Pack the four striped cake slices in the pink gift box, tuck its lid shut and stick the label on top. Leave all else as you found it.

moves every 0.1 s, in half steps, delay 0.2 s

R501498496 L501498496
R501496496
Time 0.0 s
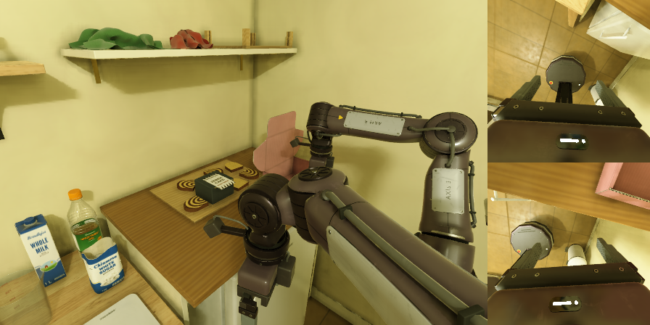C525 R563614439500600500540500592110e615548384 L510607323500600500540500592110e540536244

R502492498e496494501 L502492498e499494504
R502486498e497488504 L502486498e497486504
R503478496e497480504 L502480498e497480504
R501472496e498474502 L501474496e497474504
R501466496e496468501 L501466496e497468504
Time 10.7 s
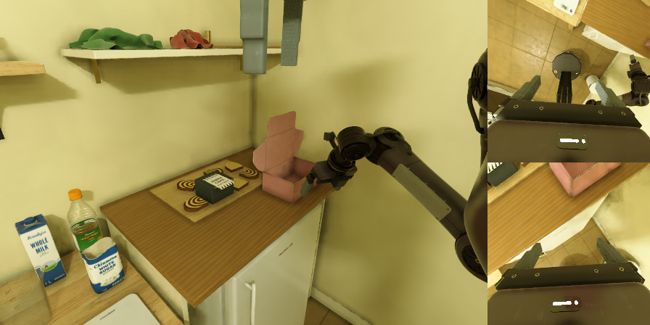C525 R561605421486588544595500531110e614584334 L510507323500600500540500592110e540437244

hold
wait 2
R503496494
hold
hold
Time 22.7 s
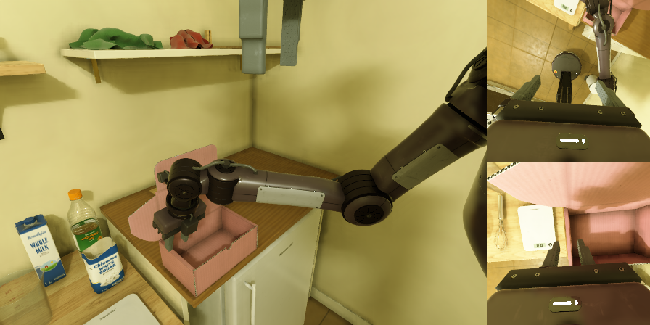C525 R460615373476595522568500573035e563572360 L510508323500600500540500592110e540437244

R504500501
hold
hold
hold
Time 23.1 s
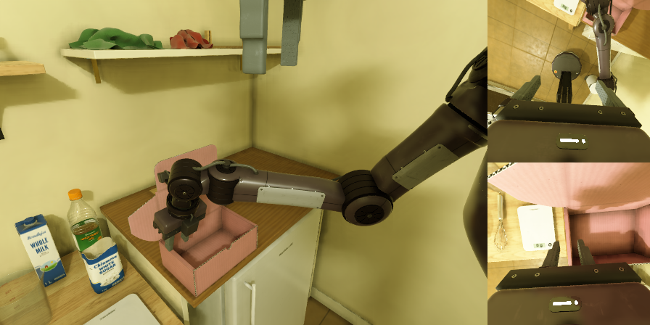C525 R460615373476595522568500573035e563572360 L510508323500600500540500592110e540437243

R545496486498514499540
R589492474497528498540
R606492469497532498540
R606490469497532498540
R605492468497534498540
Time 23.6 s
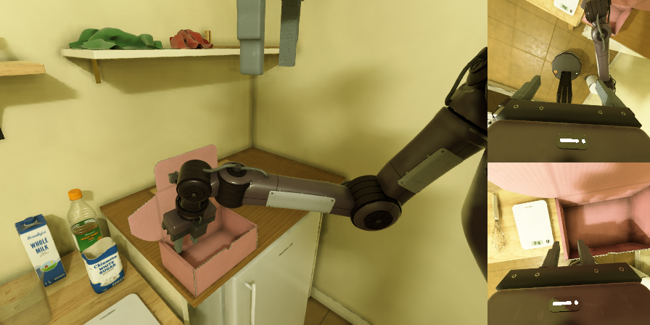C525 R469615371479595523575500566040e571576359 L510508323500600500540500592110e540437243

R604494470495534497500e564520501
R602494472496534495500e565516500
R604492470496534495500
R605492468495534497500
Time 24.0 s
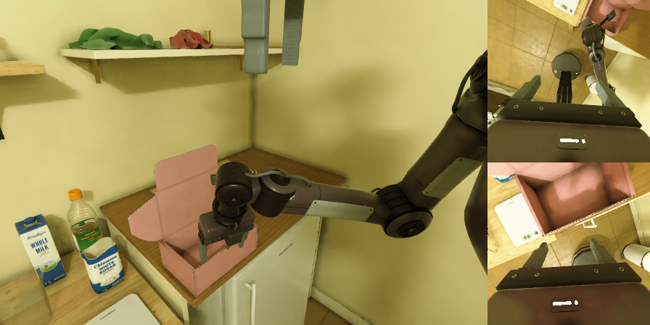C525 R492613364486596524589502546092e587582361 L510507323500600500540500592110e540437244

R598492471497530498500
R563494481499518497500
R522498493499508497500
hold
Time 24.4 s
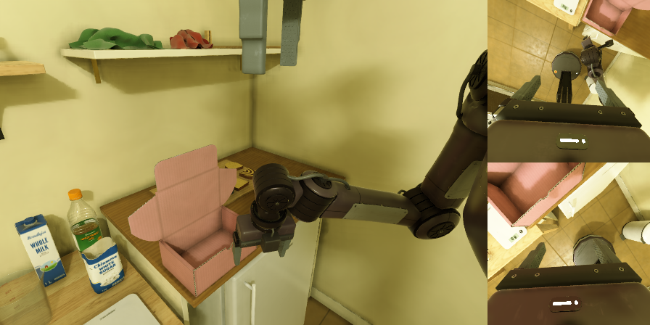C525 R513611358493597524597501523095e602583363 L510508323500600500540500592110e540437244

R498500499
hold
hold
B500498501
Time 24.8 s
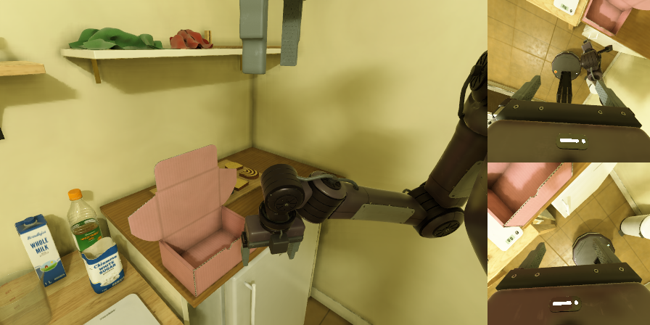C525 R515611357495597524598500520095e603583363 L510508323500600500540500592110e540437244

B500494504
B500488509
B499481514
B499474519
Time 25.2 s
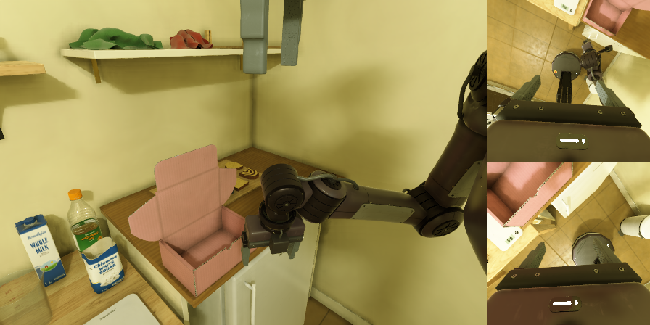C525 R516611357495597524598500520095e603583364 L510507323500600500540500592110e540437244

B500468523
B500462527
B500457531
B500452534
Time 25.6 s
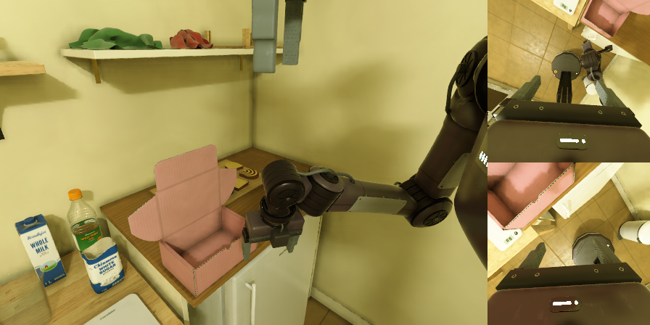C525 R516611362494597524597500526095e603583374 L513508328500600500535500594110e547437251

B500448537
B500446539
B500443541
B500441543
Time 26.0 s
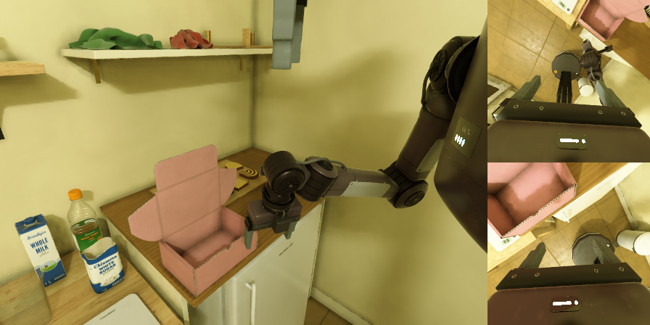C525 R516611373492597523594500535095e602583393 L517508339500600500525500597110e559437266

B500439544
B501438544
B501438544
B500440544
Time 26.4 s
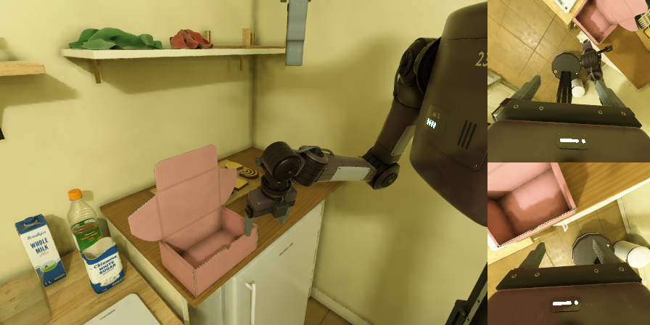C525 R515611386489597521588500547095e597583417 L520507352500600500512500599110e571437285

B500441542
B500444540
B500446539
B500450537
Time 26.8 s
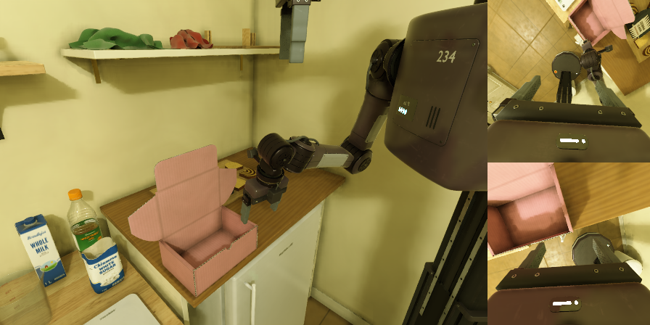C525 R512611400486597520581500559095e589583441 L521508367500600500499500600110e581437307

B500454533
B500459529
B500465525
B500471522
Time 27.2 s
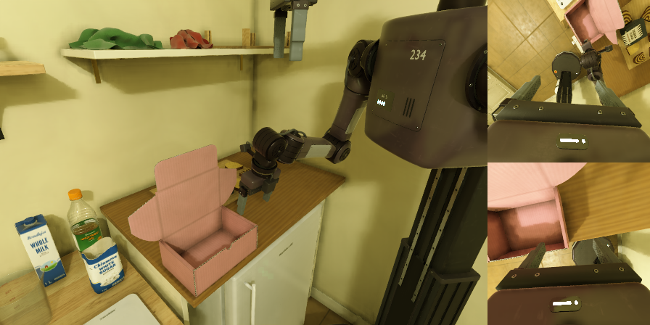C525 R508611411484597518574500567095e580583460 L521508379500600500487500599110e587437326

B499477517
R505498496 B499482512
B500489508
hold
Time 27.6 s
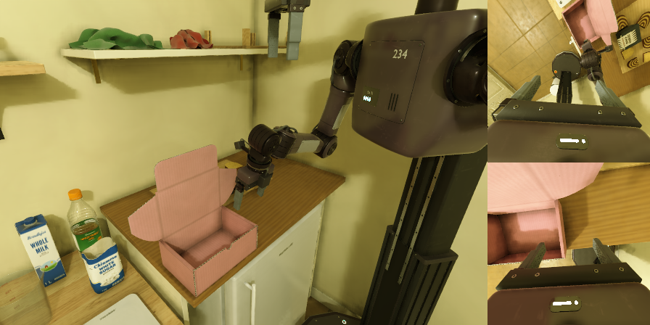C525 R505611417483597517569500572095e574583471 L520508386500600500481500598110e590437337

hold
hold
hold
hold
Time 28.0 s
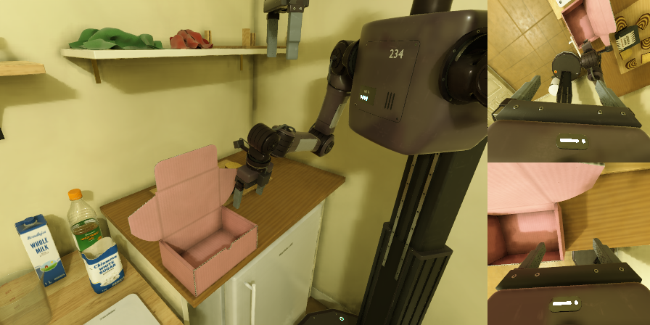C525 R505611418482597517568500573095e572583473 L520508387500600500479500598110e591437339

hold
hold
hold
hold
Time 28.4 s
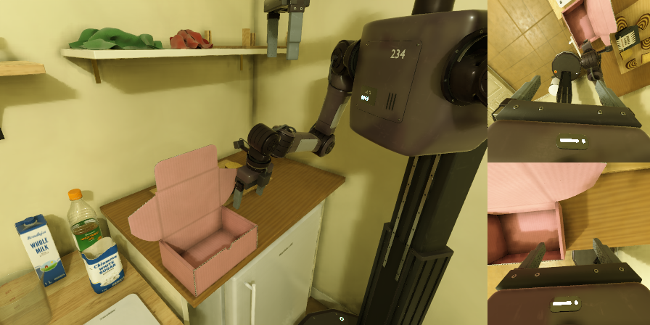C525 R505611417482597517568500573095e572583473 L520508387500600500479500598110e590437340

hold
R514500542500516500500
R524502585500532500500
R528502601498536501500
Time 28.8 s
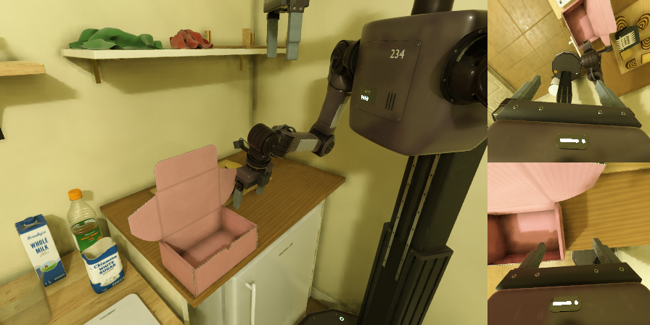C525 R505611418482597517568500573095e572583474 L520508387500600500479500598110e590437340

R530502602498538501500
R530504600500538500500
R526504595502536499500
R519502589500536500500
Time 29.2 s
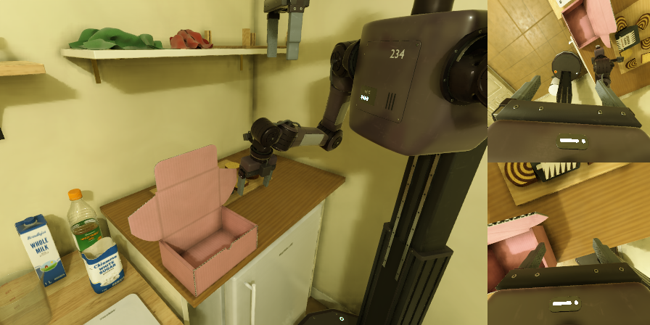C525 R510612438487597519585501553095e584580484 L520507387500600500479500598110e590437340

R513502583500538500500
R499502571500538500500
R485502557500538500500
R466500539500536500500
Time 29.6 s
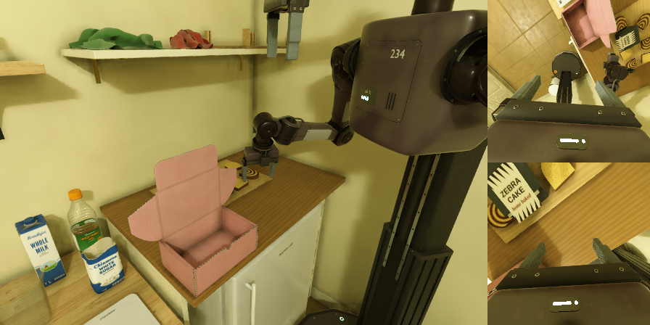C525 R514613458493597521596501527095e595577488 L520508387500600500479500598110e590437340

R447500524502536499500
R431498509502538499500
R419498495500536500500
R411498487498536501500
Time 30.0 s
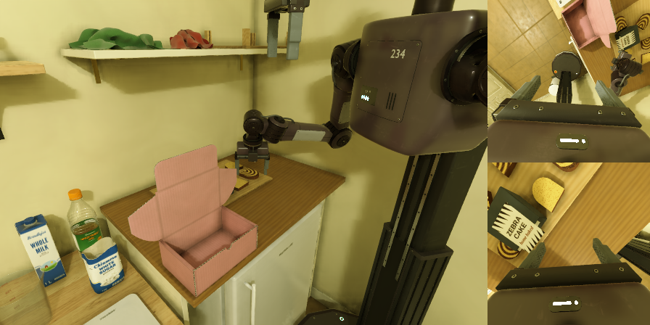C525 R507613468500598522600500499095e589580485 L520508387500600500479500598110e590437340

R407498482499536503500
R406496483501536502500
R406496483500536500500
R405498481498536501500
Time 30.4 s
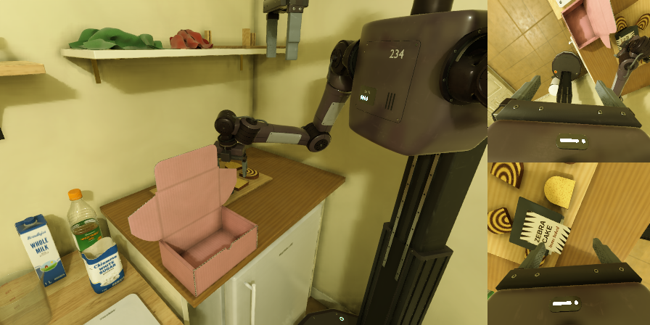C525 R490614467506598521597500474095e567580479 L520508387500600500479500598110e590437340

R407502480499536503500
R414518484499532503500
R429538487499528503500
R460562490501516502500
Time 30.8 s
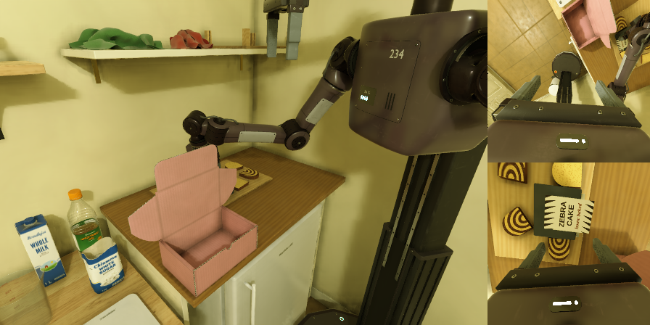C525 R466614463513598518584499445095e546574469 L520508387500600500479500598110e591437340

R487574494
R503550497
R506516500
R506502500499500503500
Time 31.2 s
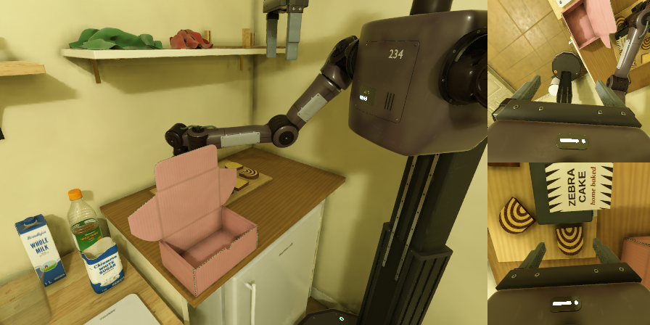C525 R455626461515598516575499434095e536568460 L520508387500600500479500598110e591437339

hold
hold
hold
hold
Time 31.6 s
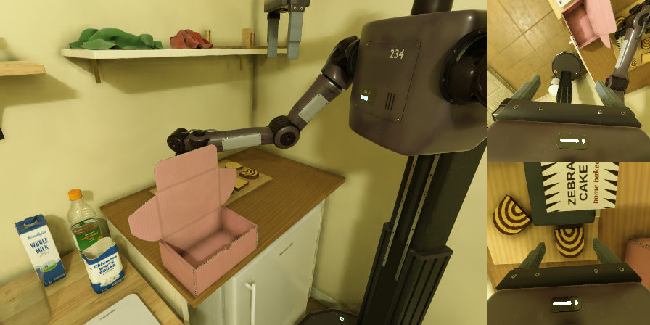C525 R455629461514598515576500434095e537569460 L520507387500600500479500598110e591437339

R501496497
hold
hold
hold
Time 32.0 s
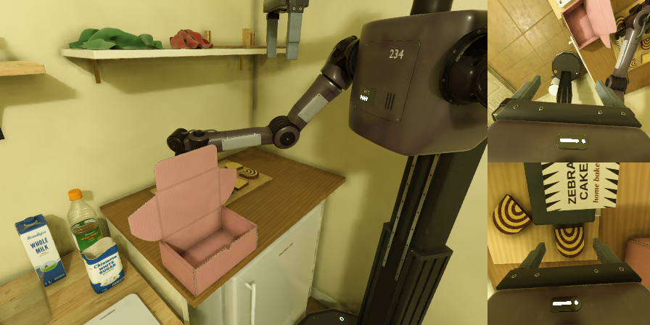C525 R455629461514598515576500435095e536569459 L520508387500600500479500598110e591437339

R502528495500498500500
R503558492
R504564494500498500500
R503550497
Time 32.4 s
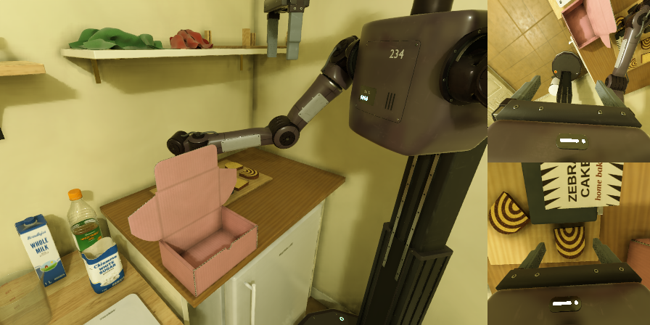C525 R455633460514598515576499435095e536569458 L520508387500600500479500598110e591437339

R504530499
R504514499
R504504499
hold
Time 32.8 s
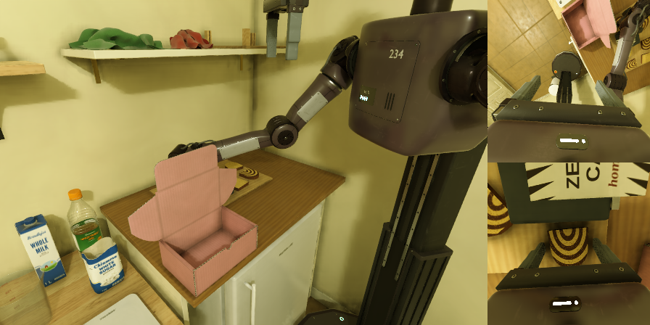C525 R455643460514598516576499436095e534567455 L520508387500600500479500598110e591437339

hold
R504498499501500502465
hold
hold
hold
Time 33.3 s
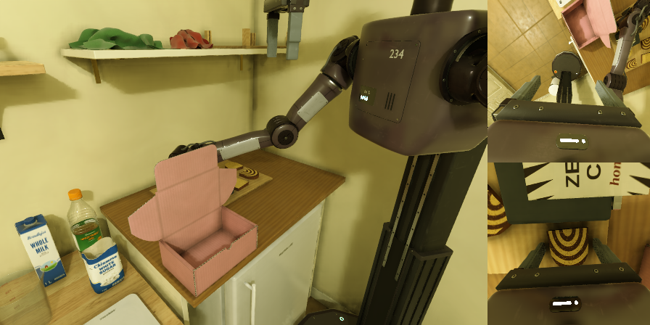C525 R455644460513598516576500436095e535568455 L520508387500600500479500598110e591437339

hold
hold
hold
hold
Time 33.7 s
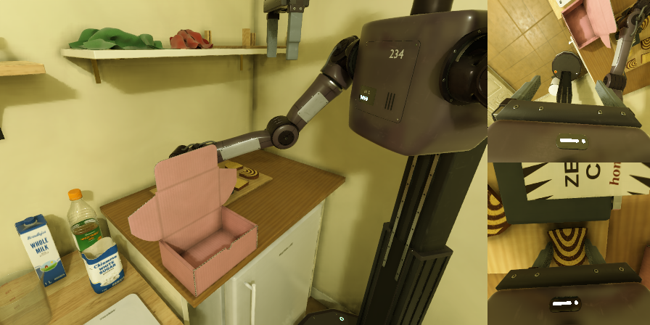C525 R455644460513598516577500436060e535568455 L520508387500600500479500598110e591437339

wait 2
R502482499
R502462499
R504432499
R504406499
R504394500
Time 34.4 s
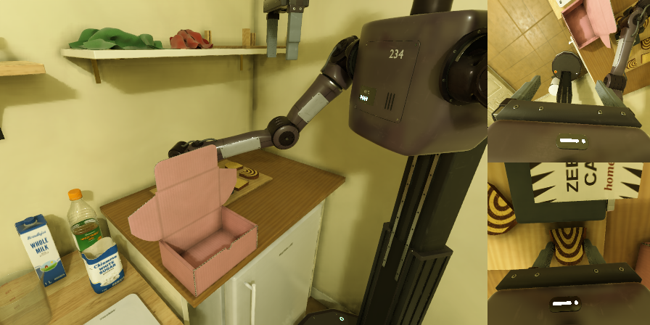C525 R455638460513598516577500436060e535568456 L520508387500600500479500598110e591437339

R511398506501498497500
R528420528501488497500
R550448553499478498500e545524549
R566476571500472500500
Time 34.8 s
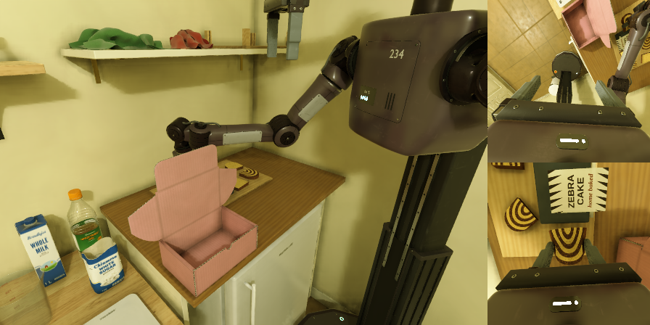C525 R456617461513598516578500437060e537569463 L520508387500600500479500598110e591437339

R572494575500468500500
R576502569499466498500
R577502556502466499500
R577500533502466499500
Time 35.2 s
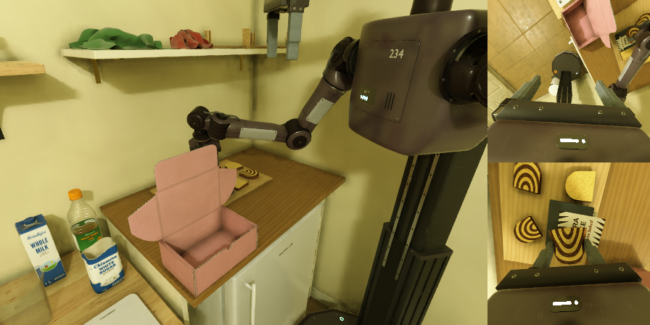C525 R470613476509598518590500456060e551576474 L520507387500600500479500598110e591437339

R576500507501464497500
R574500476501464497500
R573500451500466500500
R570498432500468500500
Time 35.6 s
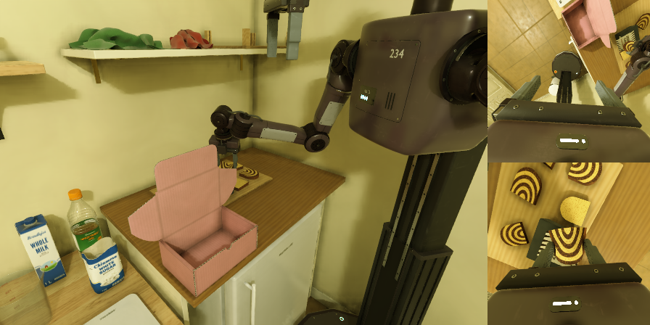C525 R486613482504598521598500482060e569580479 L520508387500600500479500598110e591437339

R569498422500468500500
R567500419500468500500
R565500417499468498500
R560498415499468498500
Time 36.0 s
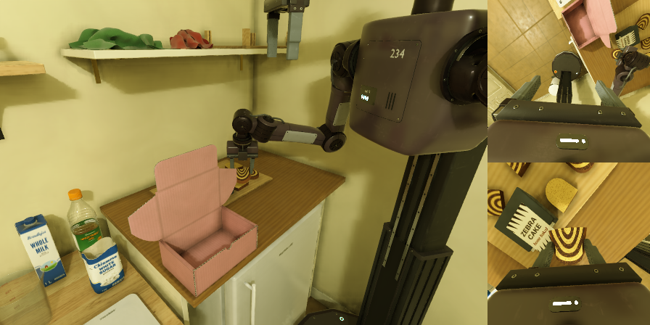C525 R502613467498598521600501508060e585581481 L520508387500600500479500598110e590437339

R553498413500468500500
R535500412500466500500
R514500409499464498500
R487498411500464500500
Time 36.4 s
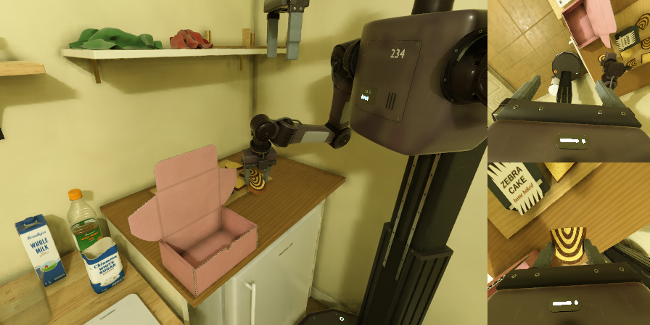C525 R514613448493598520595500532060e591579485 L520508387500600500479500598110e590437340

R464498411500464500500
R444498415500466500500
R431496420498468501500
R426496424498468501500
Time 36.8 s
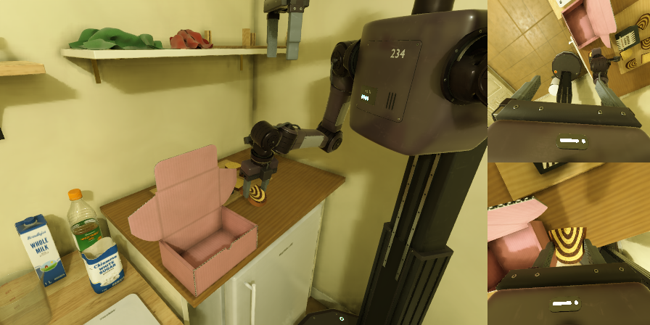C525 R509613429488598518582499557060e581581480 L520508387500600500479500598110e590437340

R426496425498468501500
R426496425498468501500
R426498425500468500500
R426498425500468500500
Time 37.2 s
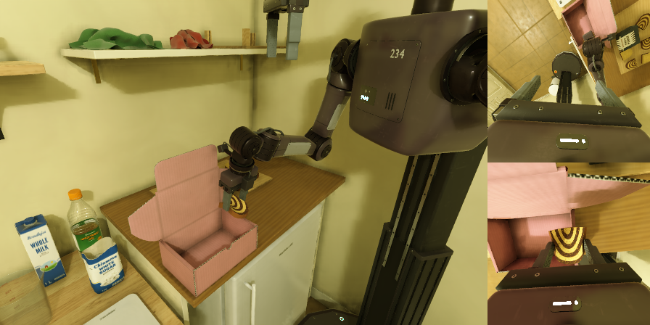C525 R492613412484598514566500575060e567583465 L520508387500600500479500598110e590437340

R432496430498470501500
R458496456499482503500
R486498486499494503500
hold
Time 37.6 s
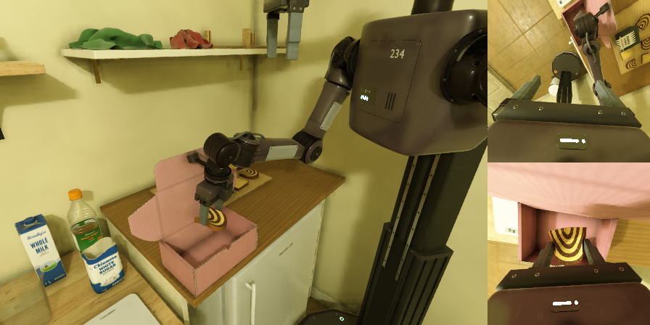C525 R477613397482598510547499588060e555579451 L520508387500600500479500598110e590437340

hold
hold
hold
R499500503
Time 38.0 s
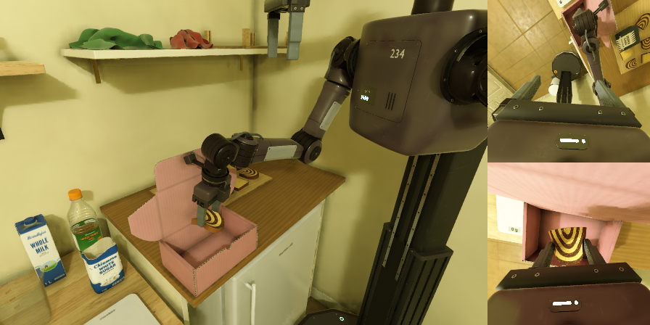C525 R476613396481598510546500589060e553579449 L520507387500600500479500598110e591437339

hold
hold
hold
R503502501
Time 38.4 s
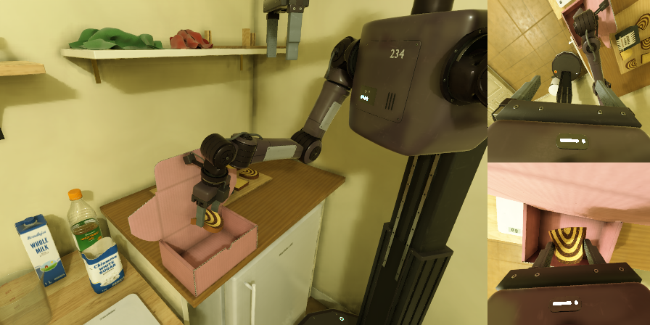C525 R476613397481598510546500589060e553579449 L520508387500600500479500598110e590437340

R503528501
R500558500
R500572500
R502574499
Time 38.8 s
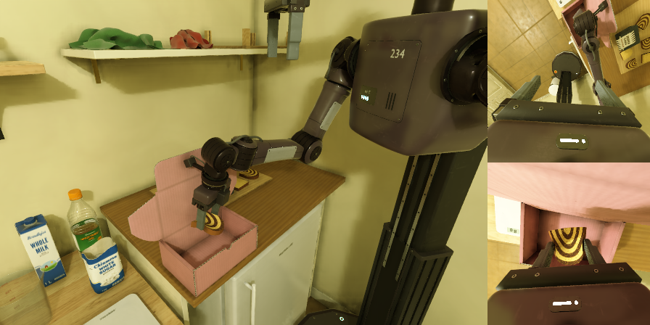C525 R476618397481598510546500589060e554579450 L520507387500600500479500598110e591437339

R504576500
R504572500
R503550501
R502530499
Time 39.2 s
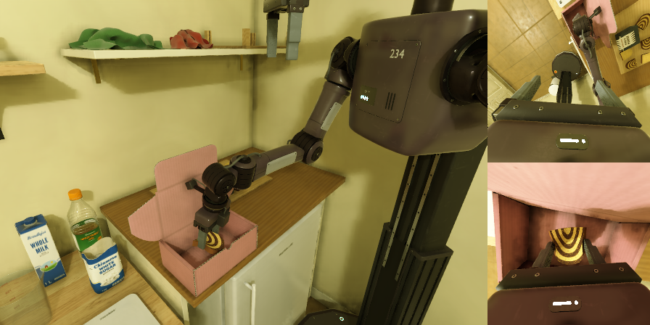C525 R476635397482598510546500589060e555580450 L520508387500600500479500598110e590437340

R502522499
R502520499
R502514499
R502510499500500500530
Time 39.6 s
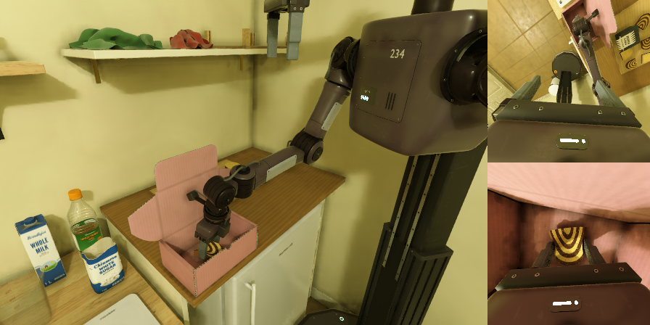C525 R476642397481598510546500589060e555580450 L520508387500600500479500598110e591437339

R503504501
hold
hold
hold
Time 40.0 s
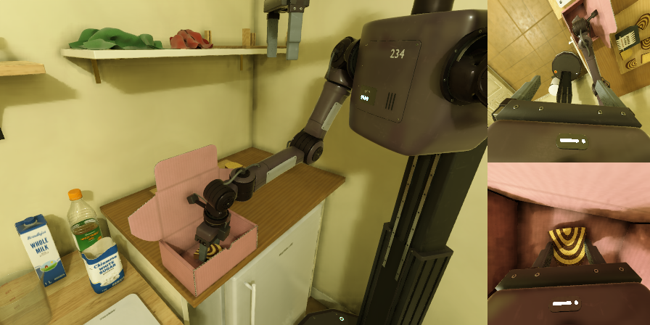C525 R476644397481598510546500589061e555579450 L520508387500600500479500598110e591437339

hold
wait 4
R504498499
hold
hold
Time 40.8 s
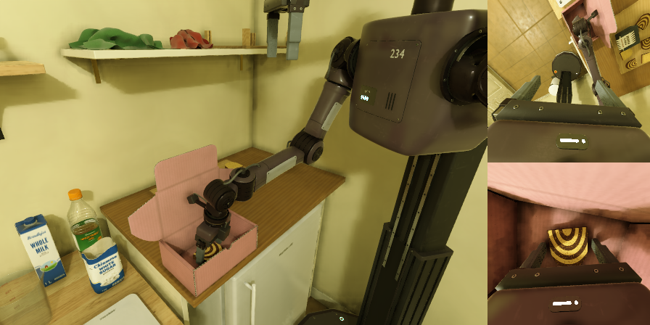C525 R476644397482598510546500589090e555580450 L520508387500600500479500598110e591437339

hold
R502452499
R502408499
R503390501
R506394504500500500504
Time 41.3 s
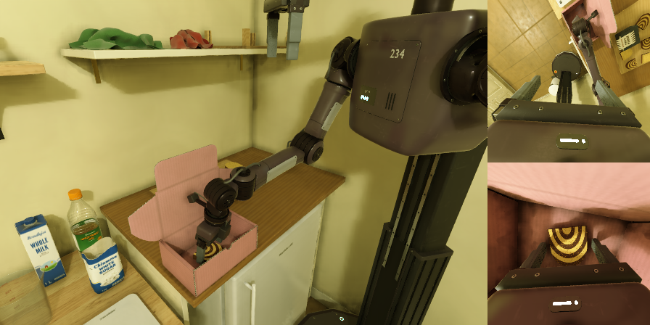C525 R476641397482598510546500589090e555580450 L520508387500600500479500598110e591437339

R514400514500506500500
R529414530499514498500
R550450552497524499500e534514528
R568484570496532500500
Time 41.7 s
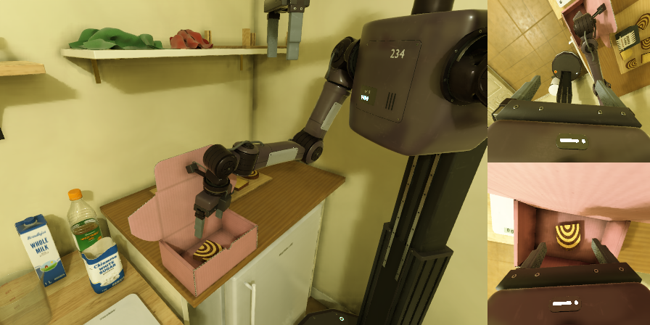C525 R477618398481598510548501588090e555580451 L520508387500600500479500598110e591437339

R576500580497534499500
R578502581497536499500
R578504579496536500500
R576506580496536500500
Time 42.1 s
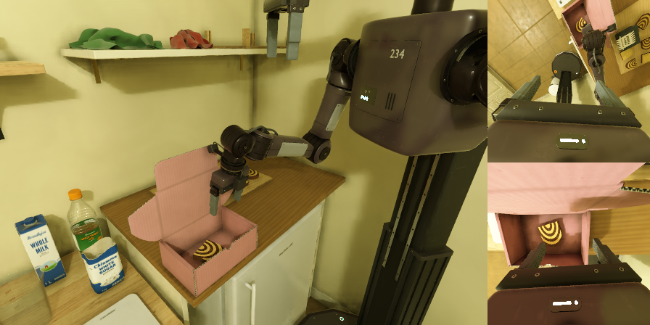C525 R490611411484598510565503576094e566583461 L520508387500600500479500598110e591437339

R576506580497536497500
R573504579497536497500
R560502580497536499500
R544502582497538499500
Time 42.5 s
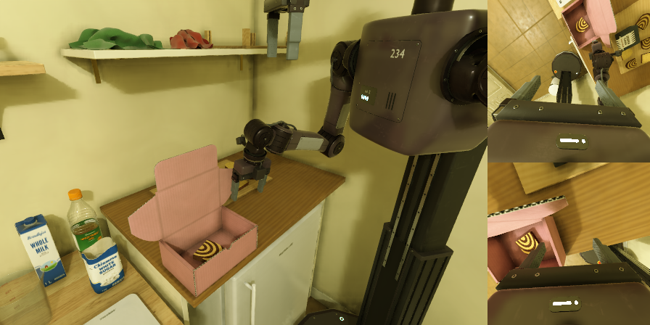C525 R506612429487599510583505555094e583583475 L520508387500600500479500598110e590437340

R523502583497538499500
R502502585497536499500
R480502587496536500500
R463502587496536500500
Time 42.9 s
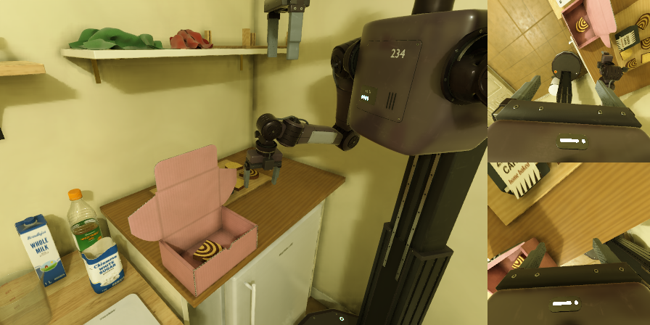C525 R516613447491599510595505530094e599580481 L520507387500600500479500598110e590437340

R451500585497536499500
R442498584497536499500
R440498585497536499500
R441498587498534501500
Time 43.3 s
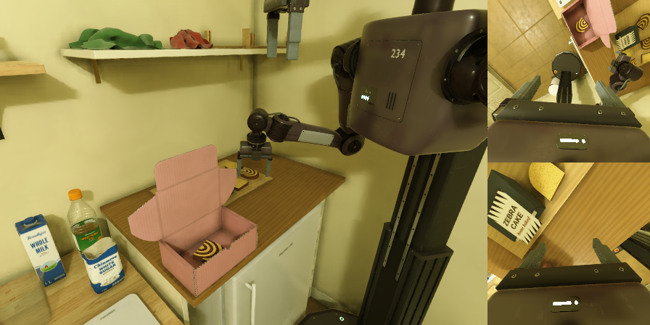C525 R509614466495599509600505502094e597582474 L520508387500600500479500598110e590437340

R441498587498534501500
R442496584496536501500
R442496584496536501500
R440498585497534499500
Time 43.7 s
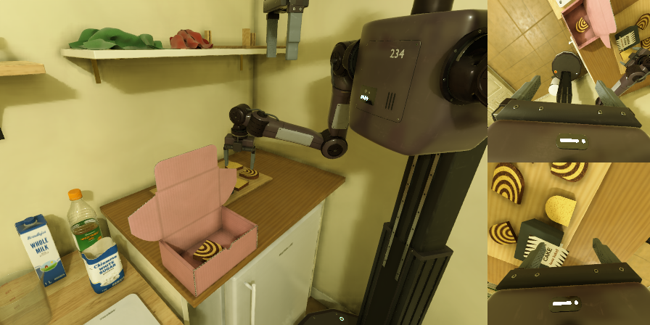C525 R495614486498600507597504475094e582584472 L520508387500600500479500598110e590437340

R440498585497534499500
R440496585496536501500
R440496585496536501500
R442500582498534501500
